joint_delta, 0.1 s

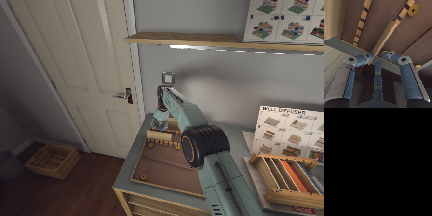R joints -29 61 35 5 75 -152, 604 372 996, -1 15 -99, -100 0 1, 19, tips 0 -18 147, 15 9 147, -15 9 147. Torso joints 307. Base. Camera 55 230 1573, 78 18 -60, 22 -98 0

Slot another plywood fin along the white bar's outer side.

R499501503501492500499t500500500i500500500m500500500 B500500500
